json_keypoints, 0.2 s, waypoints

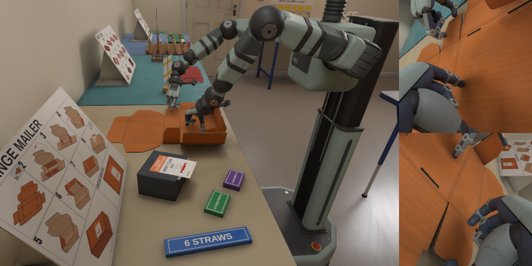R 605 -164 810, 14 10 -98, 18 98 13, 32, tips 12 7 92, 13 68 92, 5 37 62, -8 34 55. L 518 13 811, 2 -1 -100, -64 77 -2, 60, tips 13 12 103, 12 -85 105, 6 -37 62, -9 -34 55. Base. Camera 608 930 1318, -10 -86 -50, -99 9 4
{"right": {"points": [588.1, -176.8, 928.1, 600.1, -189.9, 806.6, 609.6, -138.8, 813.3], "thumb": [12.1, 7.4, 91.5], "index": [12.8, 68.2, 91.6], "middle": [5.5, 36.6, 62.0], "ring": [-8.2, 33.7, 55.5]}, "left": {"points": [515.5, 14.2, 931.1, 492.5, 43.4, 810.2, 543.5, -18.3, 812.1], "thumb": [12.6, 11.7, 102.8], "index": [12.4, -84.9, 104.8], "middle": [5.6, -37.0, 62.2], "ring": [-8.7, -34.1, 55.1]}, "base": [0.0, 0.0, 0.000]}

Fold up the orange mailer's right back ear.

{"right": {"points": [588.4, -170.4, 943.7, 600.5, -181.0, 822.2, 609.3, -133.2, 828.9], "thumb": [13.3, 10.2, 90.4], "index": [12.7, 67.9, 91.6], "middle": [5.5, 36.6, 62.1], "ring": [-8.2, 33.8, 55.9]}, "left": {"points": [514.5, 16.4, 919.1, 496.2, 39.8, 798.4, 537.7, -10.6, 800.0], "thumb": [11.5, -7.4, 106.8], "index": [13.3, -74.8, 106.8], "middle": [5.6, -37.1, 62.2], "ring": [-8.7, -34.3, 54.9]}, "base": [0.1, 0.1, 0.000]}
